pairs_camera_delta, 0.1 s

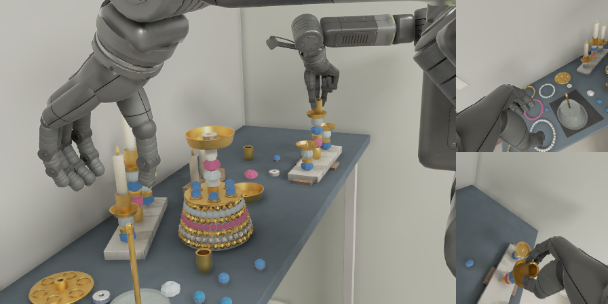R 236 -131 1422, 5 95 32, 49 -30 82, 24, tips 15 28 124, 24 66 126, 6 67 126, -11 42 56, -22 41 51. L -110 18 534, 13 87 48, 91 9 -40, 47, tips 15 -16 124, 21 -78 126, 4 -78 125, -12 -78 122, -27 -80 109. Base. Camera 518, -5 -95 -32

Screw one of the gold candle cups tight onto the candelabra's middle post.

R: position x=+0 y=+0 z=+0 rotation rx=-0.9 ry=-16.5 rz=-5.5 grip=+2 thumb thumb_x=+0 thumb_y=-1 thumb_z=-1 index index_x=+0 index_y=+1 index_z=-1 middle middle_x=+0 middle_y=+2 middle_z=-1 ring ring_x=+0 ring_y=+0 ring_z=+0 little little_x=+1 little_y=-1 little_z=+1 | L: position x=+0 y=+0 z=+0 rotation rx=+0.1 ry=+0.0 rz=+0.0 grip=+1 thumb thumb_x=+0 thumb_y=+0 thumb_z=+0 index index_x=+0 index_y=+0 index_z=+0 middle middle_x=+0 middle_y=+0 middle_z=+0 ring ring_x=+0 ring_y=+0 ring_z=+0 little little_x=+0 little_y=+0 little_z=+0 | base forward=+0 left=+0 turn_left=+0.0
